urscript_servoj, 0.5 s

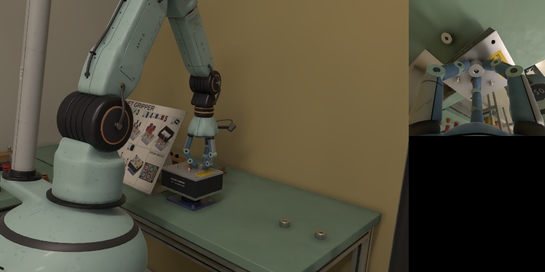R joints -10 17 120 -2 35 170, 389 74 125, 1 0 -100, -93 -38 -1, 27, tips 0 -22 147, 18 10 146, -19 11 147. Torso joints 268. Base. Camera -478 -728 472, 72 66 -22, 68 -73 5
servoj([-0.1814, 0.2904, 2.0937, -0.0424, 0.6090, 2.9668])
rq_move(206)
set_thumb([0.000, -0.022, 0.147])
set_index([0.018, 0.010, 0.146])
set_middle([-0.019, 0.011, 0.147])
set_torso([0.268])
set_base([0.000, 0.000, 0.0000])

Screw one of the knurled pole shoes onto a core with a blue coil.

servoj([-0.1825, 0.2550, 2.0834, -0.0404, 0.6546, 2.9632])
rq_move(207)
set_thumb([0.000, -0.021, 0.146])
set_middle([-0.018, 0.011, 0.146])
set_base([0.000, 0.000, -0.0001])
